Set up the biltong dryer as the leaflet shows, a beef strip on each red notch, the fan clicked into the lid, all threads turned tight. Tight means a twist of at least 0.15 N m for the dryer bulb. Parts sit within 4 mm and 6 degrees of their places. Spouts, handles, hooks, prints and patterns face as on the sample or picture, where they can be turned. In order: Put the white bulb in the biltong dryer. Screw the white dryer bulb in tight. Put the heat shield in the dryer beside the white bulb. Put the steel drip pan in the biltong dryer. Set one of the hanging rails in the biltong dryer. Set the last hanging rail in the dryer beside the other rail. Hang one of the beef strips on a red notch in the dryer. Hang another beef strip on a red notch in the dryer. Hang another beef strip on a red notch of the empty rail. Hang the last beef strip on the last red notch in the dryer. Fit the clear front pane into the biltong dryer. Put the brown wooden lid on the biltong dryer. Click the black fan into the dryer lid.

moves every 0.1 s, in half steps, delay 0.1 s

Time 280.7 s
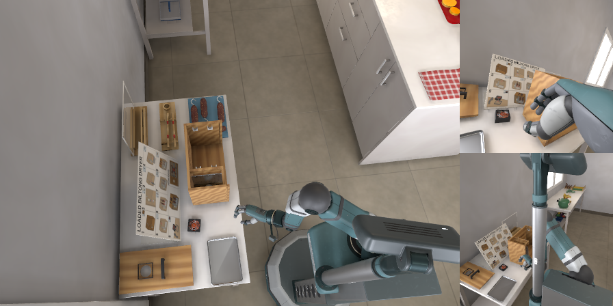C566 R516868329442580488431458559026t515526624i521567625m504567625e569750322

R500554409533458476500
R502552410532458478500
R502552410533458479500
R502550413532456480500
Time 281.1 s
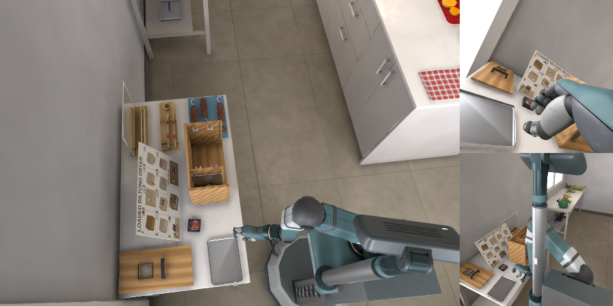C566 R517882309462592496409463520026t515526624i521567625m504567625e563756309

R502548420527460484500
R502540432524466489500
R503528449517474492500
R503516466511484495500
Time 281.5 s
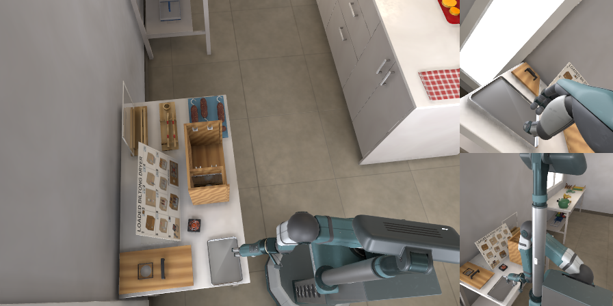C566 R518890295470595505405471490026t515526624i521567625m504567625e560760299

R501508484504492498500
R502502494501498498500
hold
hold
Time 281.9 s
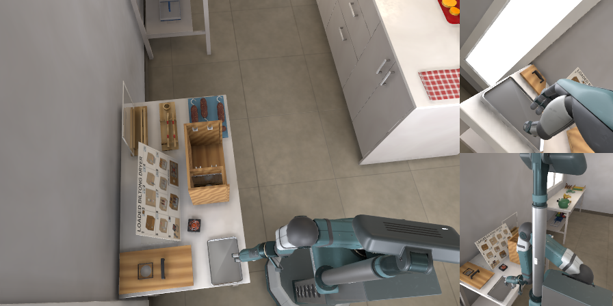C566 R518891293471596506405472486026t515526624i521567625m504567625e560760298

R497514501t500505500i500496500m500495500
R496530502
R496546502t500505500m500495500
R496552502t500504500i500496500m500496500
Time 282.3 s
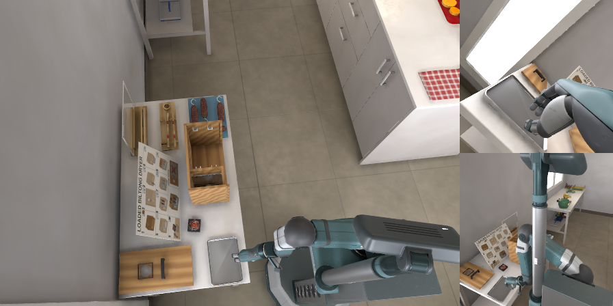C566 R518896293471596506405472486018t515530624i521564625m504563625e558763298

R496544502i500496500
R499532502t500501500i500501500m500499500
R500524500t500501500i500501500m500499500
R500520500t499500500i500501500
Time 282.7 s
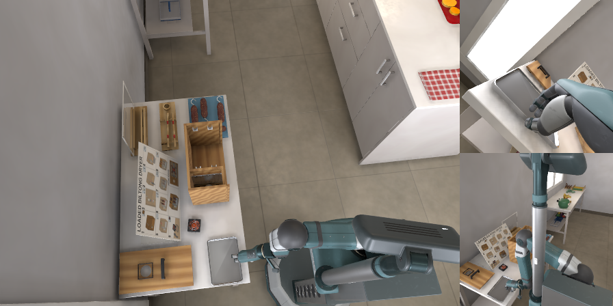C566 R517905294471596506405472486013t515533624i521563625m504560625e554774298

R500510500t500501500i500499500
hold
Ri500499500
Ri500498501
Rt500503501i500496501m500495500
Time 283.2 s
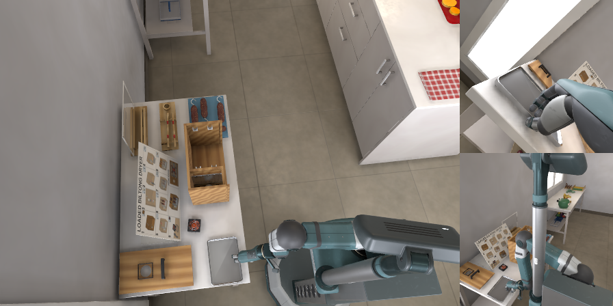C566 R517906294471596506405472486010t515535624i521562625m504560625e554775298

R499504502i500495500
Rt500504500i500493499m500495499
Rt500505500i500493500m500494500
Rm500499500
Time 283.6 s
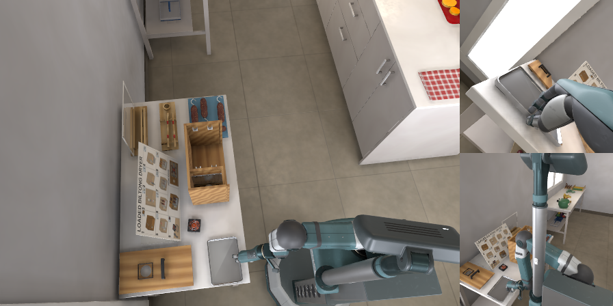C566 R517906294471596506405472486003t515538625i521557626m504555626e554775298

R498506499t500501499i500498499
Rt502516493i499490494m501495496
Rt505531484i498480489m501488493
Rt507539476i497474485m501485491
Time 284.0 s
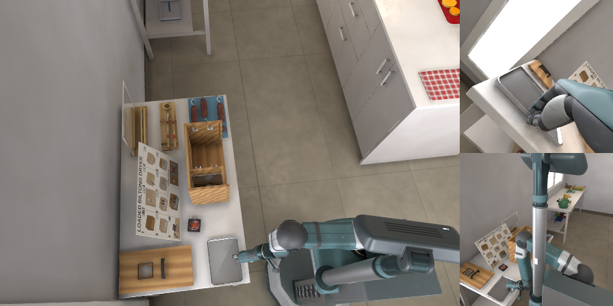C566 R517906294471596506405472486000t515541624i521554625m504554625e554776298

Rt506538477
R499504502m501486492
hold
hold
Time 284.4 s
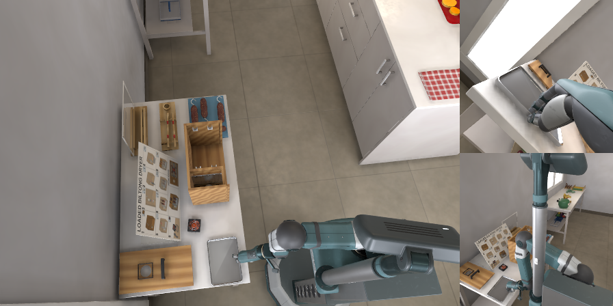C566 R517907294471595506405472486000t515542623i521553625m503554625e553776298

R499494502
R499482502500500500500
R502468501498500506500
R504458501498502511500
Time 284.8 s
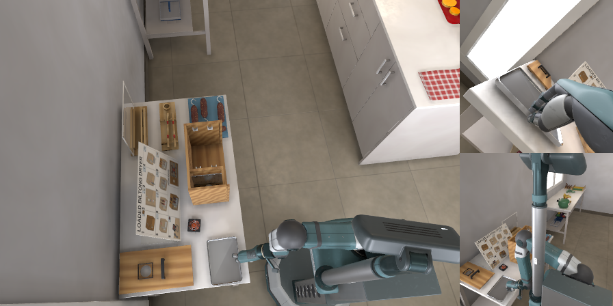C566 R517903294470595506405471487000t514542623i522553625m502554625e554773298

R504454501499502516500
R503454502500500519500t507535479i497473485m503484491
R502464501499500516500
R503478499498500511500
